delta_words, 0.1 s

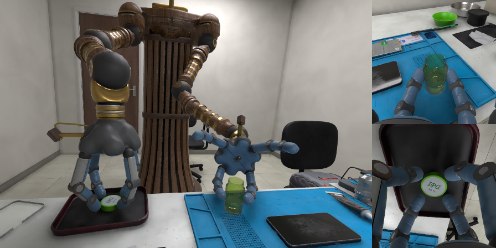R -160 244 365, 2 100 -9, 52 7 85, 53, tips 0 -37 178, 36 0 179, 0 36 179, -36 0 179. L 129 200 370, -26 17 -95, -71 -70 7, 158, tips 0 141 158, 139 0 161, -1 -37 188, -41 2 187. Camera 271, 1 18 98, 100 -6 0

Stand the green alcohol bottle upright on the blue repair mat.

R up 4 open 10t500496500i505500500m500505500r495500500 L down 2 tipaway 0 close 16t500500500i501500499m496505499r505497498
